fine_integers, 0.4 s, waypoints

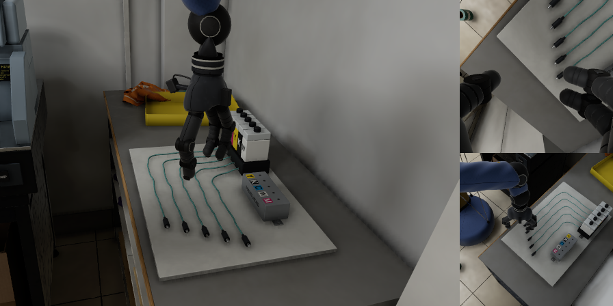R 805 7 241, 0 -4 -100, 71 70 -3, 73, tips 0 -56 177, 15 40 170, -15 40 170. Base. Camera 599 -710 620, 31 85 -44, 95 -31 7
80477,720,24123,12066,28857,-601,7338,0,-5574,17667,1517,4013,17005,-1517,4013,17005,0,0,0

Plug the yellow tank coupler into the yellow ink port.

83214,4120,15031,16326,26472,-601,4083,0,-3739,16134,1517,2538,15989,-1517,2538,15989,-3,40,-7
